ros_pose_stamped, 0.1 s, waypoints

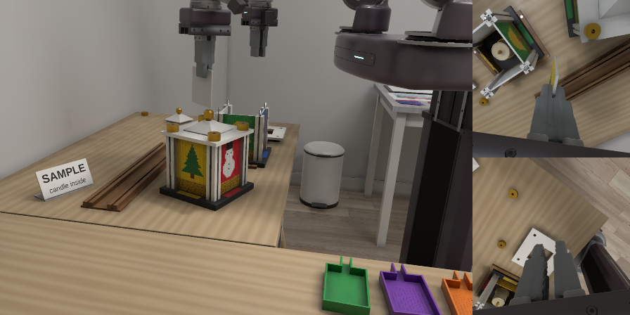R 303 -344 219, 0 0 -100, -86 -50 0, 13. L 456 11 205, 2 0 -100, 85 53 1, 2. Base. Camera 452 899 314, -7 -95 -32, -100 7 3
right_pose: {position: {x: 0.3031, y: -0.3439, z: 0.2194}, orientation: {x: -0.867, y: 0.499, z: -0.001, w: 0.000}}
right_gripper: {position: 0.0128}
left_pose: {position: {x: 0.4561, y: 0.0109, z: 0.2053}, orientation: {x: 0.487, y: 0.873, z: 0.004, w: 0.007}}
left_gripper: {position: 0.0018}
base: {forward: 0.0000, left: 0.0000, turn_left: 0.000}

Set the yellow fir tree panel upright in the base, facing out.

right_pose: {position: {x: 0.3025, y: -0.3442, z: 0.2196}, orientation: {x: -0.869, y: 0.495, z: -0.002, w: 0.000}}
left_pose: {position: {x: 0.4174, y: -0.0243, z: 0.2181}, orientation: {x: 0.358, y: 0.934, z: 0.001, w: 0.004}}
left_gripper: {position: 0.0000}
base: {forward: 0.0001, left: 0.0002, turn_left: 0.000}
